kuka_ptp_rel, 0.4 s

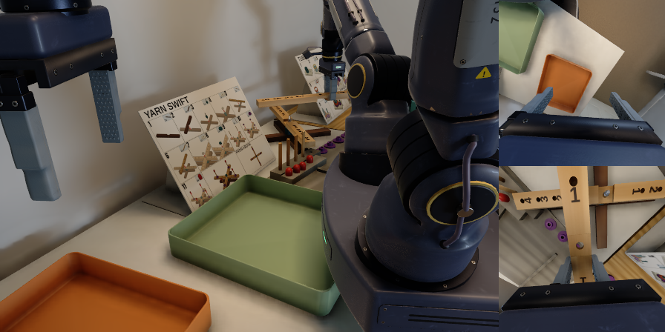R joints 67 35 -28 66 17 63 67, 122 -742 173, 0 0 -100, 34 -94 -1, 36. L joints 3 8 0 87 -20 84 -1, 419 323 405, 0 0 -100, 0 100 0, 110. Torso joints 594. Base. Camera 226 628 540, 12 -90 -42, -99 -12 -3

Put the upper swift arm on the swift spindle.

R: PTP_REL {A1 -5.62, A2 7.72, A3 0.15, A4 -5.44, A5 0.21, A6 -1.72, A7 9.02}
R: GRIP(0.0)
L: PTP_REL {A1 0.02, A2 -0.08, A3 -0.01, A4 0.07, A5 0.01, A6 -0.02, A7 -0.03}
